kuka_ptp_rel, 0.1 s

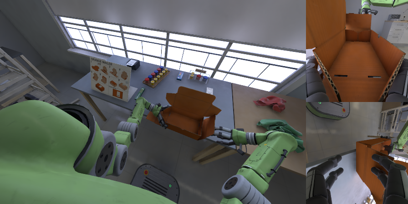R joints 29 -15 79 33 102 -146 -50, 473 -235 868, 7 70 -72, -4 72 70, 73, tips 18 -45 147, 18 44 146, -18 45 147, -18 -44 147. L joints 15 7 36 31 117 -124 25, 517 69 811, 1 -97 -23, -100 -2 0, 126, tips 19 89 135, 18 -90 138, -18 -85 139, -18 90 136. Torso joints 662. Base. Camera 101 31 1502, 56 26 -79, 41 -91 0

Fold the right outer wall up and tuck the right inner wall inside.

R: PTP_REL {A1 -1.86, A2 -0.32, A3 -0.10, A4 1.07, A5 -0.99, A6 1.79, A7 0.49}
R: GRIP(73.7)
